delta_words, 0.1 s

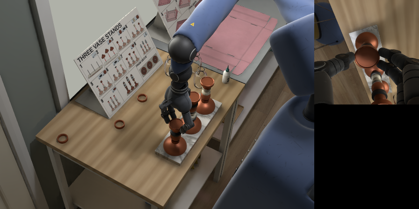R 81 1232 1019, -1 100 -1, -62 0 78, 48, tips 0 -36 176, 15 34 178, -15 34 178. Base. Camera 1399, 0 74 67, 100 -1 0

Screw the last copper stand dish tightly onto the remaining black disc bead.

R down 4 tipaway 0 close 15t500509498i500494499m500493498 B500500500
